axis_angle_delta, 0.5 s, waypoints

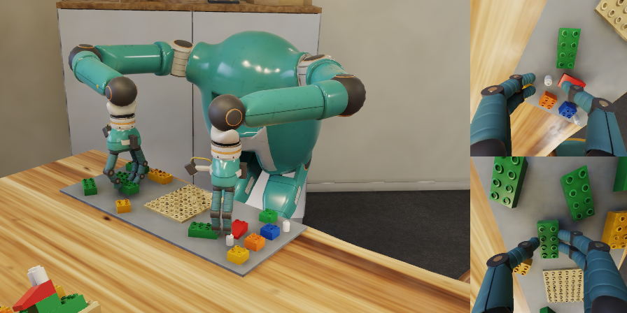R 550 -103 44, 1 -1 -100, -98 22 -1, 26, tips 0 -22 145, 12 22 146, -12 21 146. L 636 235 63, 0 0 -100, -94 -33 0, 40, tips 0 29 145, 12 -28 146, -12 -28 146. Base. Camera 1433 666 552, -83 -43 -36, -47 88 3

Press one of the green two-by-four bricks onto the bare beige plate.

right position: 2.0 8.7 2.2; rotation: -0.03 0.04 -1.00 0.9; gripper: 1.2; thumb: 0.0 1.4 -0.5; index: 0.0 -1.1 -0.4; middle: 0.0 -1.1 -0.4
left position: 0.0 0.0 0.0; rotation: 0.19 -0.09 0.98 0.4; gripper: 4.1; thumb: 0.0 0.0 0.0; index: 0.0 0.0 0.1; middle: 0.0 0.0 0.1
base: 0.0 0.0 0.0
